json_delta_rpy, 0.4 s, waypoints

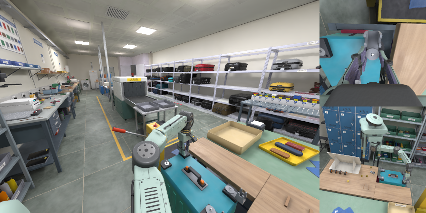R 817 292 44, 6 -2 -100, 94 -33 6, 33. Base. Head 37 17. Camera 230 57 535, 76 58 -29, 61 -80 0

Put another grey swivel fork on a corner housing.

{"arm": {"position": {"x": 1.7, "y": -0.5, "z": -9.6}, "rotation": {"roll": 1.0, "pitch": 3.2, "yaw": 0.1}, "grip": 0.19}}
